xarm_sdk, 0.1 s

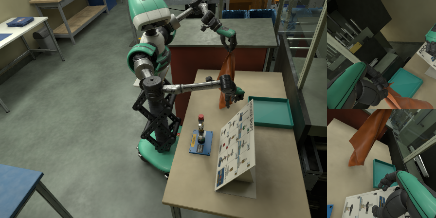R 524 -331 1111, 0 0 -100, 46 89 0, 44, tips 15 17 124, 24 77 125, 6 77 125, -10 40 66, -21 40 59. L 496 -42 1267, 25 -10 -96, -90 33 -27, 0, tips 15 -35 124, 25 -50 125, 6 -50 126, -10 -43 56, -22 -42 51. Base. Camera 501 -1286 1922, -26 70 -66, 96 25 -12
right.set_servo_cartesian([524.0, -330.5, 1110.6, -179.8, 0.0, 152.9])
right.set_gripper_position(391)
right.move_thumb(15.2, 17.5, 124.4)
right.move_index(23.7, 76.5, 125.3)
right.move_middle(6.1, 76.7, 125.2)
right.move_ring(-10.3, 40.4, 66.1)
right.move_little(-21.2, 39.6, 59.5)
left.set_servo_cartesian([496.2, -42.2, 1267.4, -164.3, -0.5, -110.3])
left.set_gripper_position(0)
left.move_thumb(15.5, -35.0, 124.4)
left.move_index(25.1, -49.7, 125.3)
left.move_middle(5.8, -49.7, 125.8)
left.move_ring(-10.0, -43.2, 55.7)
left.move_little(-21.9, -41.9, 50.7)
base.move(0.0, 0.0, 0.0)

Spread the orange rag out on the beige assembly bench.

right.set_servo_cartesian([524.6, -328.4, 1110.3, -179.8, 0.0, 152.9])
right.move_thumb(15.2, 17.6, 124.4)
right.move_index(24.4, 76.0, 125.3)
right.move_ring(-10.4, 40.2, 65.4)
right.move_little(-20.8, 39.6, 59.7)
left.set_servo_cartesian([505.4, 10.4, 1250.8, -166.9, -0.3, -110.2])
left.move_thumb(17.1, -53.5, 117.9)
left.move_index(21.6, -40.8, 121.5)
left.move_middle(5.7, -40.5, 120.6)
left.move_ring(-9.9, -42.8, 55.7)
left.move_little(-21.3, -41.1, 51.4)
base.move(0.1, 0.1, 0.0)
